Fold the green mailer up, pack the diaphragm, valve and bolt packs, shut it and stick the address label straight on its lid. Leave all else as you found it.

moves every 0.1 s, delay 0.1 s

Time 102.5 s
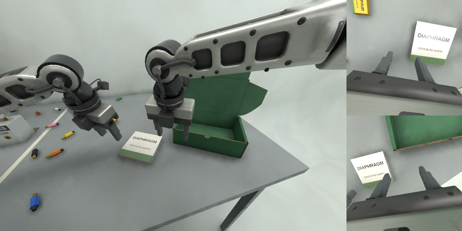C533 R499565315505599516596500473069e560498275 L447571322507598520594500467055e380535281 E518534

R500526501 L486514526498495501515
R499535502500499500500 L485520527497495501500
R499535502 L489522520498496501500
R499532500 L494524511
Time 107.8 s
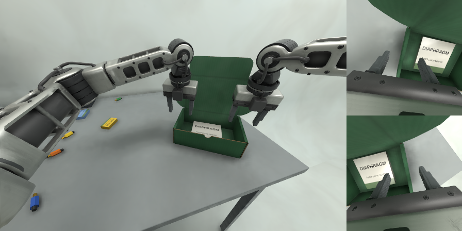C533 R561564332505598517596500471069e597505263 L504562350505598517596500471070e433527320 E518534

L448489507497499501500
L444490507497498501500
L444493507497498501500
L443496507497498501500
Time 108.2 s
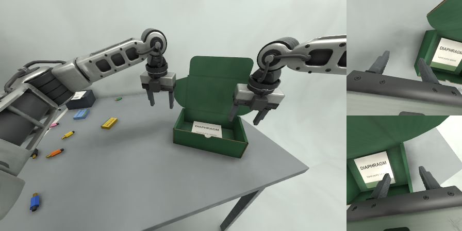C533 R561564332505599516596500471069e597505263 L486558352504599514596500472070e421527317 E518534

L443497507497498501500
L443499508497498501500
L443501508497498501500
L444505508496498501500
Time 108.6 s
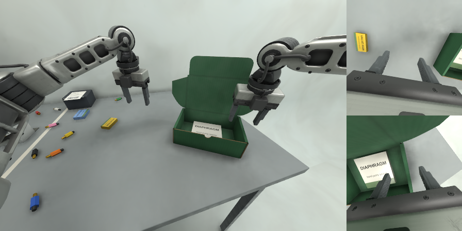C533 R561564332505599516596500471069e597505262 L461557356503600509597499475070e406529310 E518534

L445510508496498502500
L446515508496497502500
L448518507496497501500e484503486
L456517506497498501500
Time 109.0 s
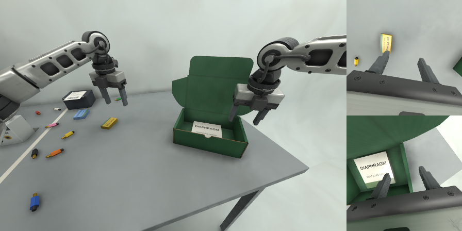C533 R561564332505599516596500471069e597505262 L435562360501600503598500479070e395531301 E518534

L466514505498498501500
L482508503
L494503501
L500500500500500501500
